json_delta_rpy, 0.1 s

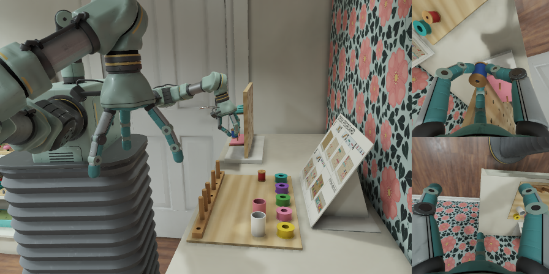R 304 -409 351, 0 0 -100, 57 82 0, 142, tips 0 -82 147, 71 41 147, -71 41 147. L 510 436 166, 28 -4 -96, -95 13 -28, 26, tips 0 19 146, 18 -10 145, -20 -11 146. Base. Camera 470 -952 530, -6 96 -26, 100 5 -5

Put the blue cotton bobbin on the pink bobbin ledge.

{"right": {"position": {"x": 0.0, "y": 0.3, "z": 0.1}}, "left": {"position": {"x": 1.9, "y": 22.4, "z": 1.5}, "grip": 0.08}}
